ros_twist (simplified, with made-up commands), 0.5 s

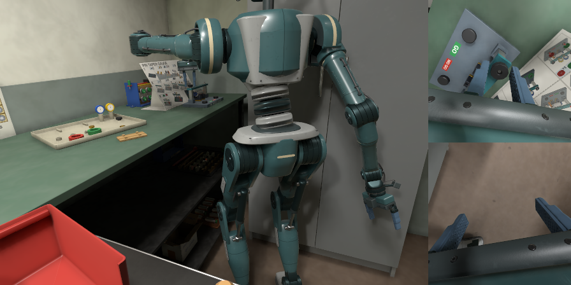R -155 -444 494, -27 -21 -94, -96 -5 29, 110. L 484 243 1027, 0 0 -100, 18 98 0, 34. Base. Camera -870 368 1181, 93 -16 -34, -19 -98 -5

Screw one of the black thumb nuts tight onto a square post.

right_twist: {linear: {x: 0.000, y: 0.000, z: 0.000}, angular: {x: 0.00, y: 0.00, z: 0.00}}
right_gripper: {position: 0.110}
left_twist: {linear: {x: 0.000, y: 0.000, z: 0.001}, angular: {x: 0.00, y: 0.00, z: 2.00}}
left_gripper: {position: 0.034}
cmd_vel: {linear: {x: 0.000, y: 0.000}, angular: {z: 0.000}}
